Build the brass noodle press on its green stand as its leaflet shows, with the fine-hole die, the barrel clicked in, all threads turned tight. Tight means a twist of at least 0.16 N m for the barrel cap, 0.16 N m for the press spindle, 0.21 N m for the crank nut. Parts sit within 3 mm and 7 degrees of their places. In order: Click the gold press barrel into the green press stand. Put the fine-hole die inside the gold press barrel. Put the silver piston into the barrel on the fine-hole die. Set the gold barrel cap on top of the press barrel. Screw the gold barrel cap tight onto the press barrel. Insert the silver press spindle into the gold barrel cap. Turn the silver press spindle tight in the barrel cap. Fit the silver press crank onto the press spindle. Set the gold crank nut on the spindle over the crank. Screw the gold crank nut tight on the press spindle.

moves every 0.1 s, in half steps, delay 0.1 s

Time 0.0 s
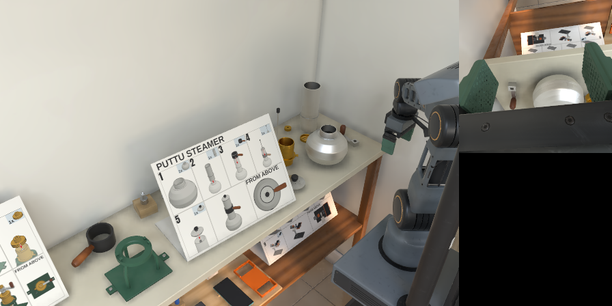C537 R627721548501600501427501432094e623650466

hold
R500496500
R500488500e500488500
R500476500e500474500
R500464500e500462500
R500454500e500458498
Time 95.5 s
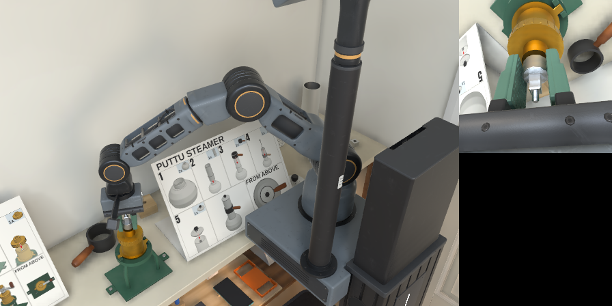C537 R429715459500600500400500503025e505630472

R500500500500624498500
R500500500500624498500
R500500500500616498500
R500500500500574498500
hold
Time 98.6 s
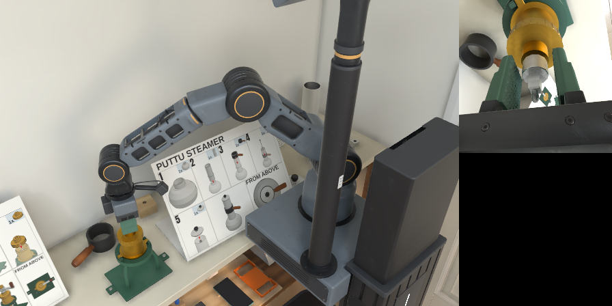C537 R429715459500600500557500418037e505630472

R500500502500376502500
R500500500498376502500
R500498500498376500500
R500498500500378500500
R500500500500378500500
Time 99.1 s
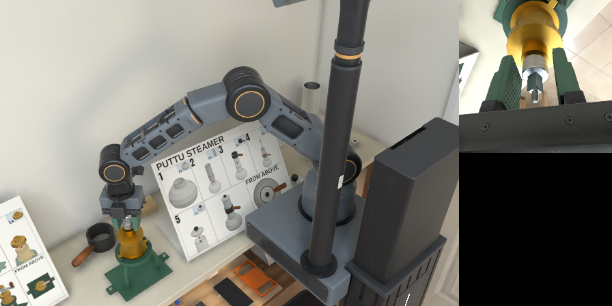C537 R429715459500600500599500515037e505630472

R500500500498376500500
R500500500498376500500
R500500500498378502500
R500500500500386502463
R500500500500426500500
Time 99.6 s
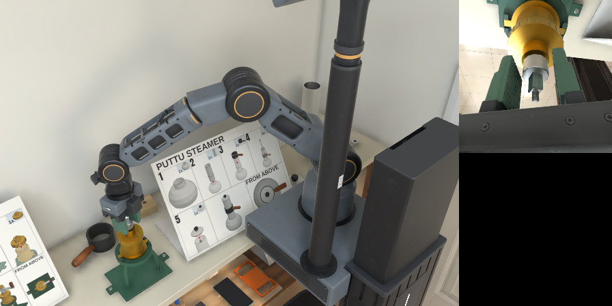C537 R429715459500600500541500591037e505630472

R500500500500470500500
hold
hold
hold
hold
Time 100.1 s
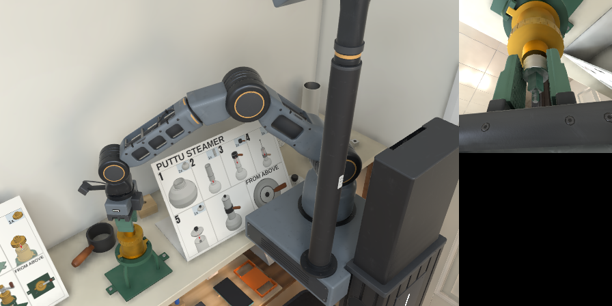C537 R429715459500600500509500600025e505630472

hold
R500500500500508500500
R500500500500550500500
R500500500500594500500
R500500500500618500500
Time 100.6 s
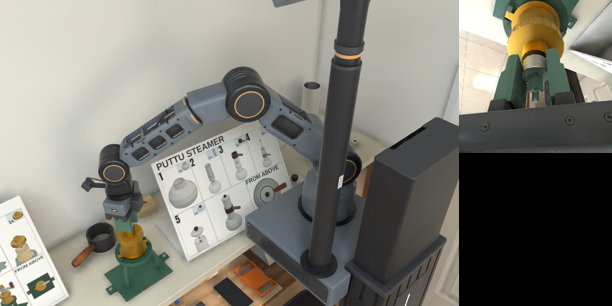C537 R429715459500600500541500591025e505630472

R500502500500622498500
R500502500500622498500
R500500500502624498500
R500500500502624498500
R500500500502624498500
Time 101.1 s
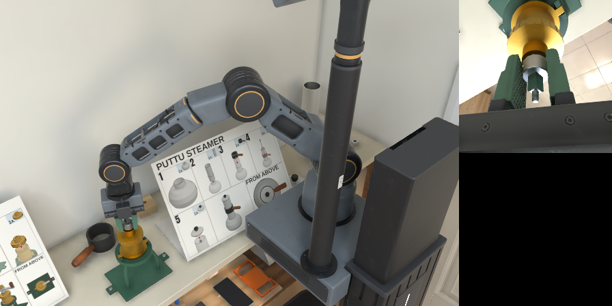C537 R429715459500600500599500515025e505630472

R500500500502624498500
R500500500502624498500
R500500500500622498500
R500500500500624498500
R500500500500624498500
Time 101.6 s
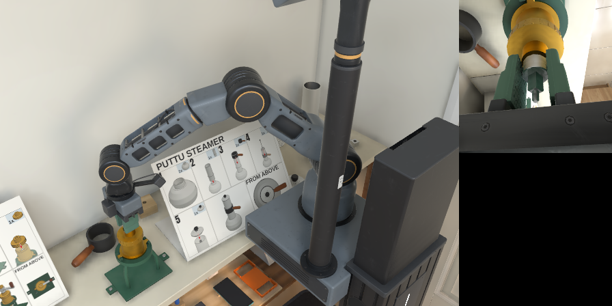C537 R429715459500600500558500418025e505630472

R500500500500624498500
R500500500500624498500
R500500500500624498500
R500500500500622498500
R500500500500622500500
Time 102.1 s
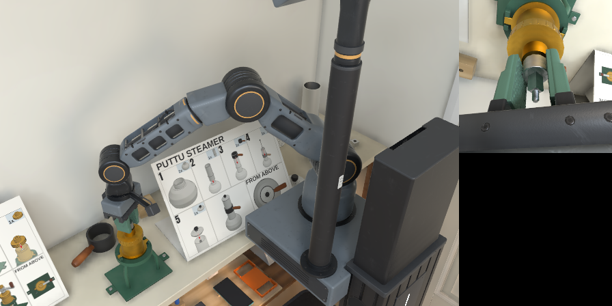C537 R429715459500600500443500418025e504630472

R500500500502624500500
R500500500502624498500
R500500500502624498500
R500500500502622498500
R500500500502622498500
